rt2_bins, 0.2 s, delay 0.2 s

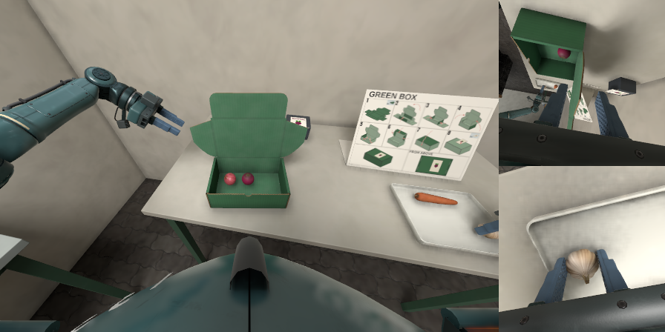R 317 -708 25, 13 -2 -99, 18 98 0, 42. L 579 231 215, 2 -77 -64, 100 0 4, 40. Base. Head 0 45. Camera 111 0 504, 71 0 -71, 0 -100 0

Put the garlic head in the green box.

0 128 128 138 128 128 128 164 128 128 128 128 128 128 163 128 128 128 128 128
